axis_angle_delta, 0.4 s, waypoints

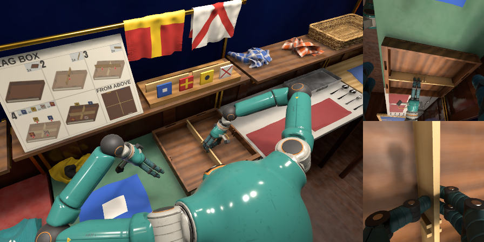R 413 -178 831, 2 36 -93, 0 93 36, 0, tips 0 2 139, 12 18 149, -12 18 149. L 359 177 1024, 15 -49 -86, 98 21 5, 126, tips 0 75 145, 12 -74 147, -12 -74 147. Base. Camera -167 324 1795, 61 -34 -71, -48 -88 2

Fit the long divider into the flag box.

right position: 0.0 0.1 -1.2; rotation: -0.83 0.56 -0.01 0.5; thumb: 0.0 1.3 -0.7; index: 0.0 -2.0 -0.8; middle: 0.0 -2.0 -0.8
left position: 0.1 0.0 0.0; index: 0.0 0.0 0.0; middle: 0.0 0.0 0.0
base: 0.0 0.0 0.0
